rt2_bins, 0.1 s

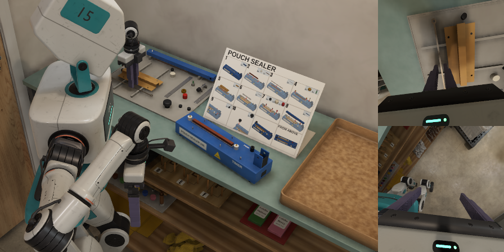R 260 -340 265, 0 0 -100, 0 -100 0, 128. L 165 550 39, 0 0 -100, 58 82 0, 18. Base. Camera 362 -1222 1250, 2 77 -63, 100 0 3

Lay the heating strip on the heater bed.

0 128 128 128 128 128 128 0 128 128 126 128 128 128 213 128 128 128
